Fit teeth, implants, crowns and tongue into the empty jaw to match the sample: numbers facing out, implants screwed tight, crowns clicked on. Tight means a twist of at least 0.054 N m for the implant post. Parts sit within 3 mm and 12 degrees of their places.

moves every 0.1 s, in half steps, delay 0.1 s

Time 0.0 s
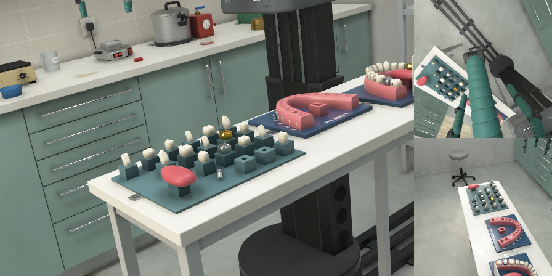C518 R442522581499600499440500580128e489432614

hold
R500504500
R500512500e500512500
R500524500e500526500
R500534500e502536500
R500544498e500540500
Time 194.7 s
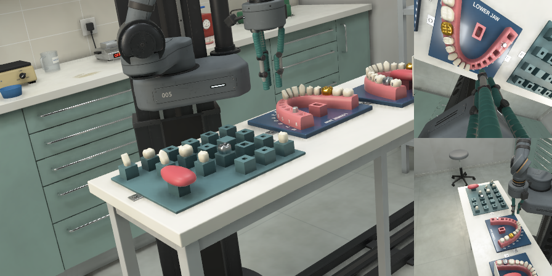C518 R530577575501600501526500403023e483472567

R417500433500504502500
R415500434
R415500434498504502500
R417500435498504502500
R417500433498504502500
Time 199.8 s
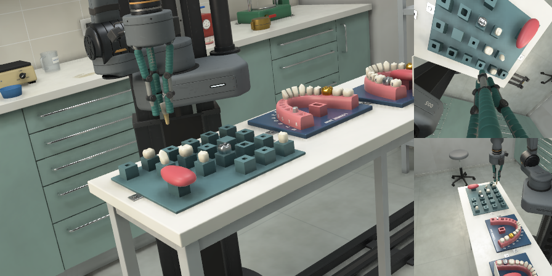C518 R473570529499600498529499404019e443467570

R587502566504490498500
R587500566502488498500
R585500568502488498500
R587500568504490498500
R587502566504490498500
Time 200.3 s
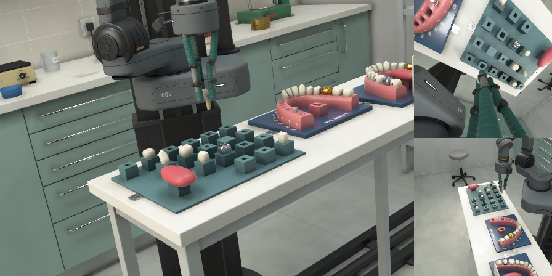C518 R494570545499600499538499407019e447467567

R587502566502488498500e559504490
R587500566502488498500e566508496
R587500568502488498500
R589502566502490498500
R589504566502490498500
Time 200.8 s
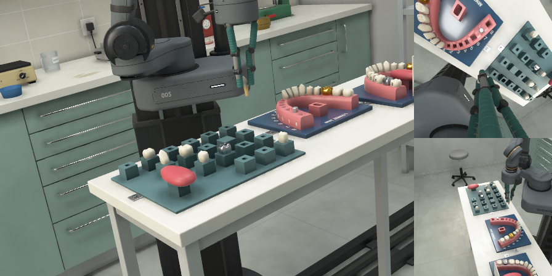C518 R517570564499600499547500412019e464468564

R583506565502488498500
R574506559502490498500
R559510544502492498500
R542514529502494498500
R521516515
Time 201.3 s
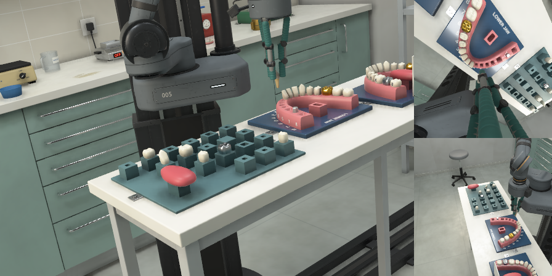C518 R537572578498600500555500417019e485472567

R506516506
R500512502
R500506500
hold
R500502500
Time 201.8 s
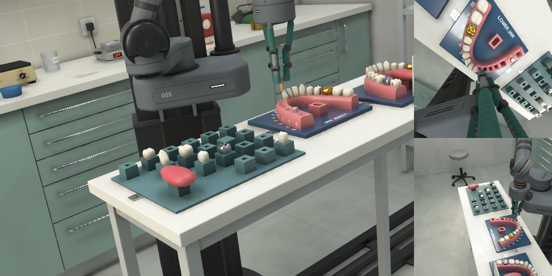C518 R538575580499600500555500417019e488473568

hold
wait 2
R498522498
R498542498
R498544500
R500534500
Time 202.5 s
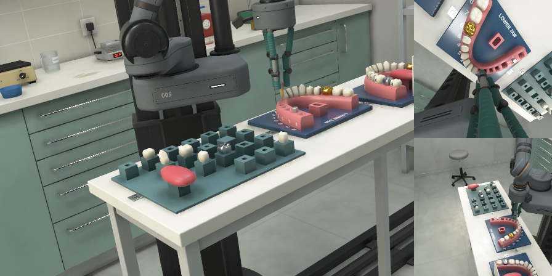C518 R538581579499600500555500417019e491475569

R500528500
R500526500
R500514500
hold
hold
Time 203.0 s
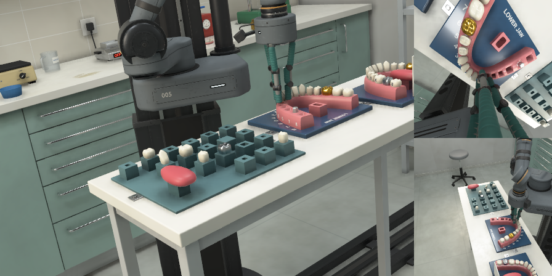C518 R538587580499600500555500417019e493477570

R500500500500500500510
R500500500500500500506
hold
hold
hold
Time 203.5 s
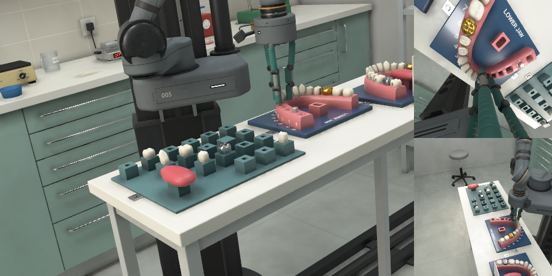C518 R538587580500600500555500417025e493477570

hold
R500482500
R500462498
R495458492500502500500
R487466485500504500500
R470476468500506500500
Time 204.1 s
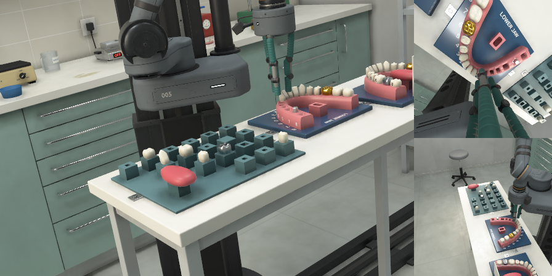C518 R538581579500600500555500416025e490474568

R453484451500508500500
R438492436500512502500
R431498429500514502500
R429500427500512502500
R429500427498512502500
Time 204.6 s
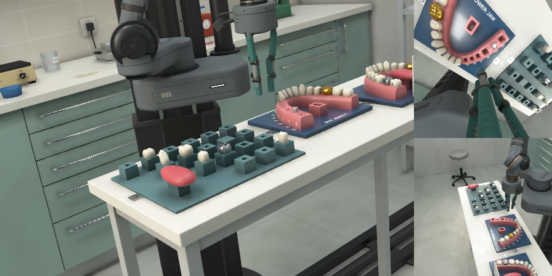C518 R522577563500600501546501411025e472470563

R429500425498514502500
R429500427498512500500
R429500427498512500500
R429500427498514502500
R431500425498514502500
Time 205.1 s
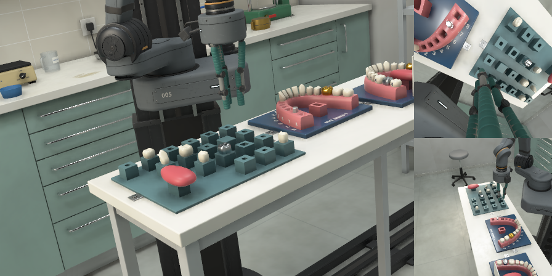C518 R505577544501600501537500407025e460469562

R431500423498512502503
R431500425498512502503
R429500425498512502500
R429502423498512502500
R431502423498512502500
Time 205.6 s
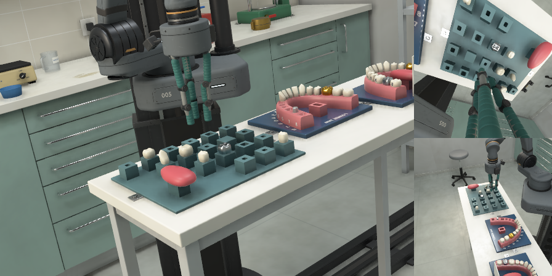C518 R485577524500600501525501403028e453469559

R435504428498512500500
R441506434498512500500
R454508449498510502500
R469512464498506502500e491514479
R487516481
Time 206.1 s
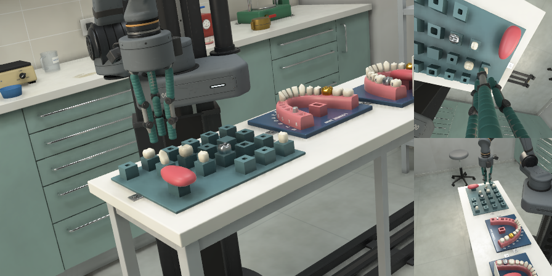C518 R468578506500600501514501401028e449472550

R496516494
R500510498
R502506500
hold
R500502500
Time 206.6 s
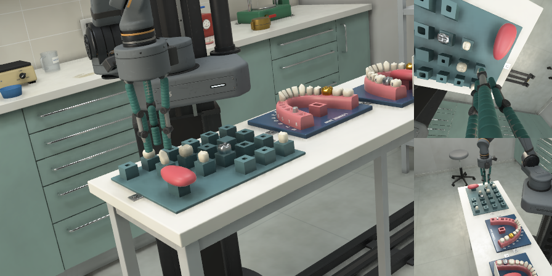C518 R466582504500600501513501401028e449474548

hold
hold
hold
R500518500
R500538500
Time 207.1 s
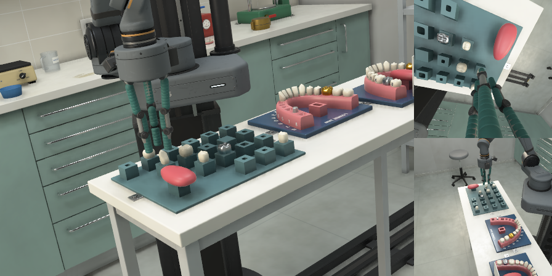C518 R466582503500600500513500401028e449474548

R500538500
R498526500
R498514502
R500504500
hold
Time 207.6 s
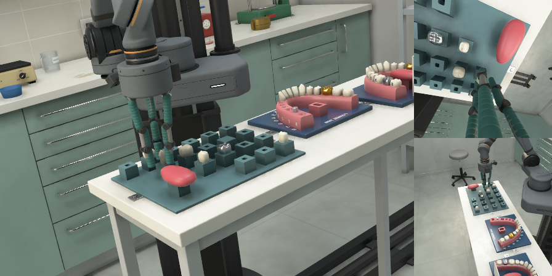C518 R466590504500600501513501401028e450476544

hold
R500500500500500500494
hold
hold
hold
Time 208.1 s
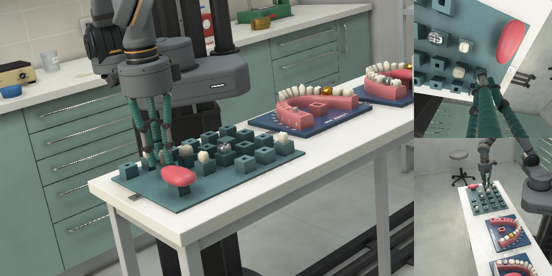C518 R466590503500600500513501401023e451476544

R500496500500500500496
R500480500
R500458500
R504438502500494500500
R509426507500488500500
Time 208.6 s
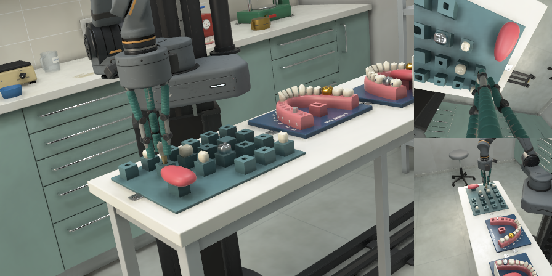C518 R466583504500600500514500401022e450474546

R521436519500486502500
R534454534500484502500
R552474551502482500500
R565488566502482500500
R571498571502480500500
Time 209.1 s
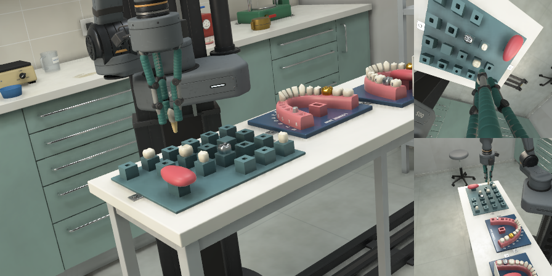C518 R478570515499600499530500405022e450469559

R573500573502480500500
R573500573502480500500
R573500573502480498500
R573502573504480498500
R575502573502480500500
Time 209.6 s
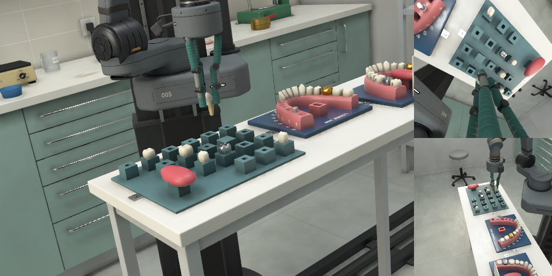C518 R495570533499600499546499411022e453468563

R575502573502480500500
R575500573502480498500
R575500573502480498500
R573500575502480498500
R575502575504480498500e559510508
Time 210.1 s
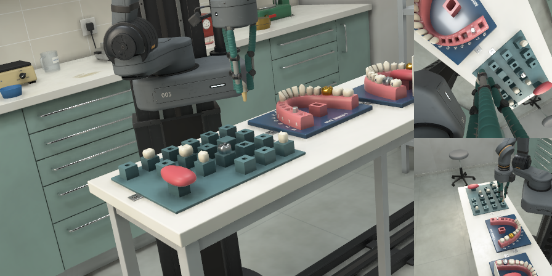C518 R516570553499600499562500422022e464468562

R575504573502480500500
R569504569502480498500
R564506562502482498500
R551510549502486498500
R534514532502490498500
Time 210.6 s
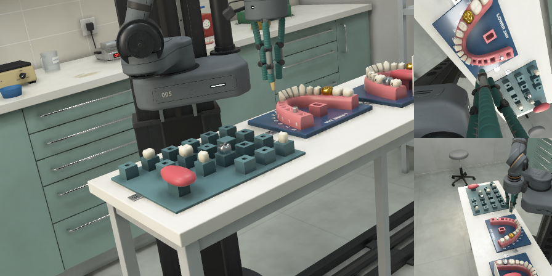C518 R534571572499600499575501434022e481471565

R515514515
R504514504
R500512500
R500508500
hold
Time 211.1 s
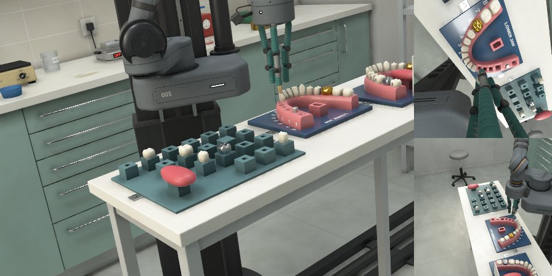C518 R537575575500600500577500436022e487472566

hold
hold
R500522500
R500542500
R500544500
R500536498
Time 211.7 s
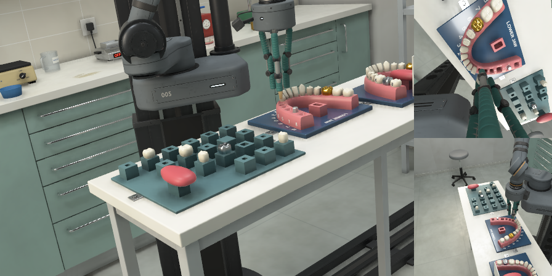C518 R537580575499600500577501436022e489474567

R498528500
R498524500
R500514500
hold
hold
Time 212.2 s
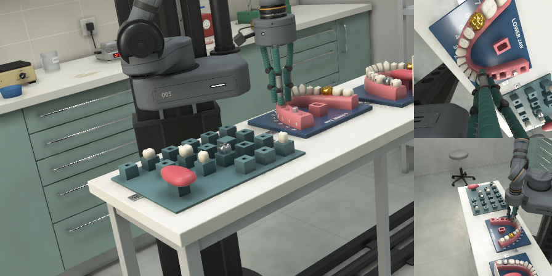C518 R537587575500600500577500436022e492476568

R500502500500500500510
R498502500500500500506
hold
hold
hold
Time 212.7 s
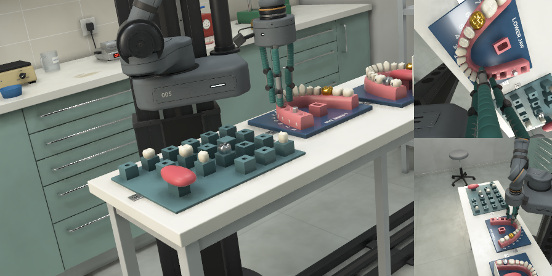C518 R537587575500600500577500436032e492476568

hold
hold
hold
R502478500
R502458498
